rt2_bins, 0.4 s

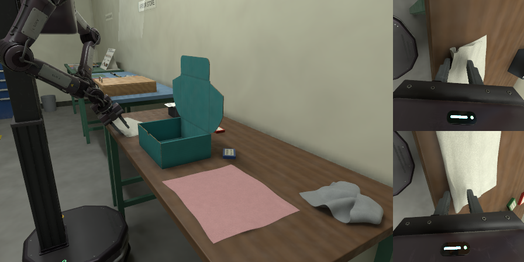R 276 -89 28, 53 0 -85, 85 0 53, 35. L 276 140 29, 53 0 -85, 85 1 53, 34. Base. Camera -9 -1341 446, 46 83 -33, 87 -49 0

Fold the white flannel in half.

0 128 128 142 129 144 128 158 129 128 143 128 144 128 159 128 128 128
